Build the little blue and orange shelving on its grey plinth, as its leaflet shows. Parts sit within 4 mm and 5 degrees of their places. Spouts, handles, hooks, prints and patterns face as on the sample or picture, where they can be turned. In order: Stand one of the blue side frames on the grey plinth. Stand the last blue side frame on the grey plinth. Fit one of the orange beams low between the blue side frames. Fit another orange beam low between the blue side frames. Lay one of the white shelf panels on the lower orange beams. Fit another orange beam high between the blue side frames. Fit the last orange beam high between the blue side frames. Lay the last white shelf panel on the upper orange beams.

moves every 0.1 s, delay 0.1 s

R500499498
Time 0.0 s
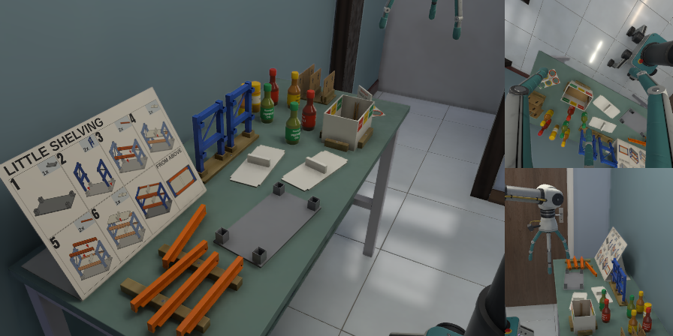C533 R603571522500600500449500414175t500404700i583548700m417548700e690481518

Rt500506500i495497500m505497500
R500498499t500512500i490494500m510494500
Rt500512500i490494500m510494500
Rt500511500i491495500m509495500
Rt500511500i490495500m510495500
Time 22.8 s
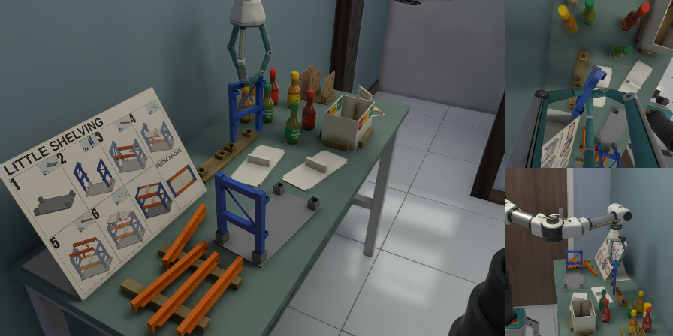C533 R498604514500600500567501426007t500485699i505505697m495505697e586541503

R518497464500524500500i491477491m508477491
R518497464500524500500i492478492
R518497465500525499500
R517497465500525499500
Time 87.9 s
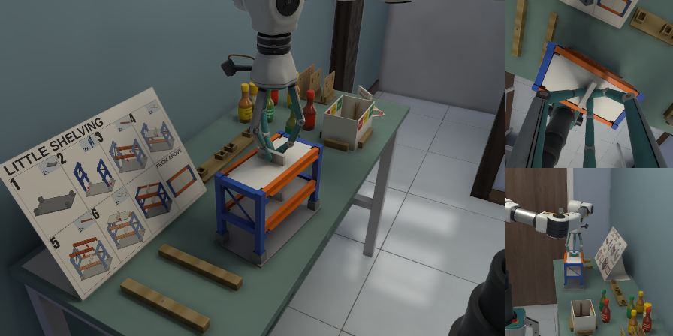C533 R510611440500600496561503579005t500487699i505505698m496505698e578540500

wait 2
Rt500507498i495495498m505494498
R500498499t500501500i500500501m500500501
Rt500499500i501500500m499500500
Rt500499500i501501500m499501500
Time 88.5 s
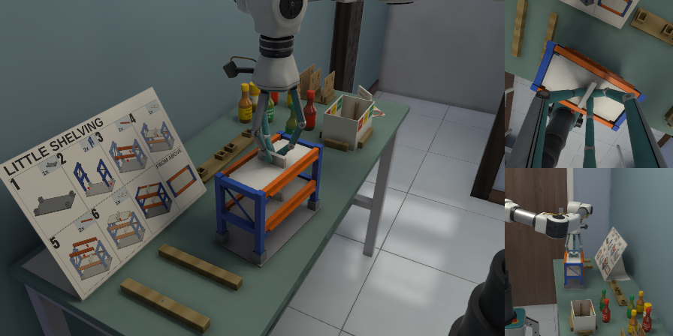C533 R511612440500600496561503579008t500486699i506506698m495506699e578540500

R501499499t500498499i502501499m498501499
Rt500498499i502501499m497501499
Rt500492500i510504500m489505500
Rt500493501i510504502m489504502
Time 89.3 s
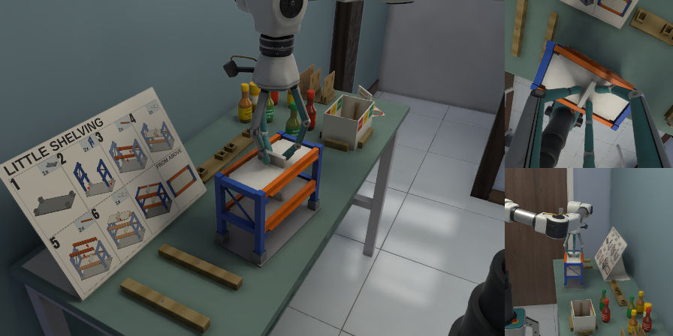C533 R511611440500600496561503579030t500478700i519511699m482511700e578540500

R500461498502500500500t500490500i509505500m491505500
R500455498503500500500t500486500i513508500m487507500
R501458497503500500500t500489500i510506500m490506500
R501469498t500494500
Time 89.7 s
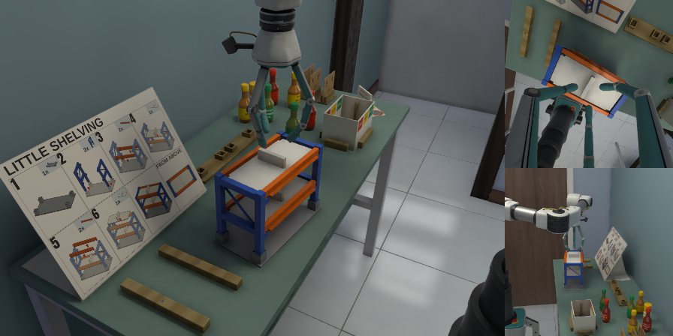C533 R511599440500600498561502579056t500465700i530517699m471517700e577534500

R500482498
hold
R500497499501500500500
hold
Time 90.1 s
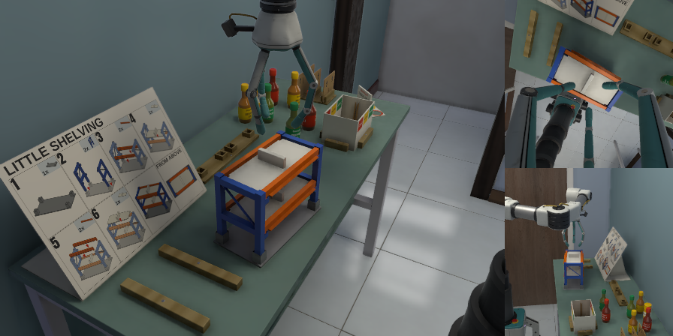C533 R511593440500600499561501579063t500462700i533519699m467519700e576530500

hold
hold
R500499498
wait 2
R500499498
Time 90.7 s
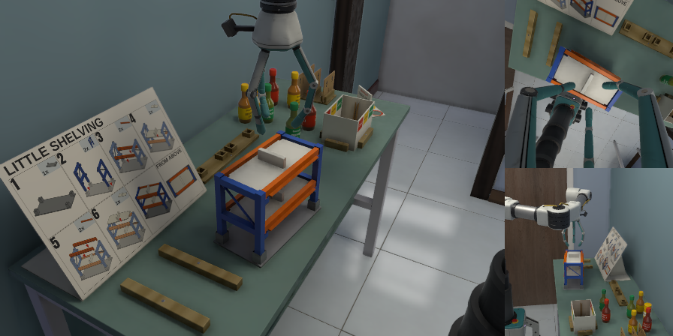C533 R511593440500600500561500579063t500462700i533519699m467519700e575530500

hold
hold
hold
hold
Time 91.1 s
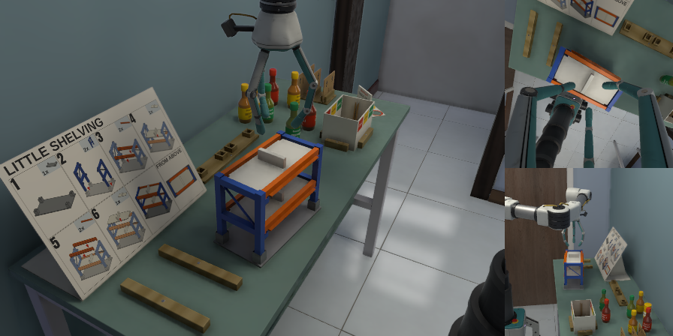C533 R511593440500600500561500579063t500462700i533519699m467519700e575530499

hold
hold
hold
hold
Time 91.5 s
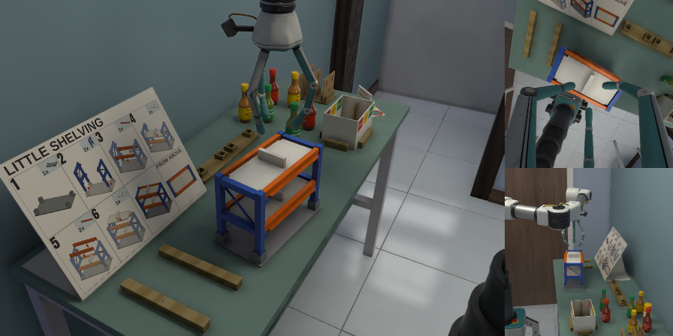C533 R511593440500600500561500579063t500462700i533519699m467519700e575530499

done
